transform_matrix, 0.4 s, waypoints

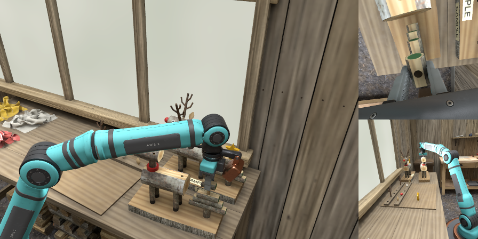R 572 -634 197, 0 1 -100, 98 19 0, 29. Base. Camera -168 -979 930, 73 47 -50, 55 -84 1
matrix: -0.188 0.982 0.002 0.572 0.982 0.188 0.010 -0.634 0.009 0.004 -1.000 0.197; gripper: 0.029
base: 0.000 0.000 0.000

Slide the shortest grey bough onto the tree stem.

matrix: -0.188 0.982 0.003 0.572 0.982 0.188 0.010 -0.634 0.009 0.004 -1.000 0.186; gripper: 0.025
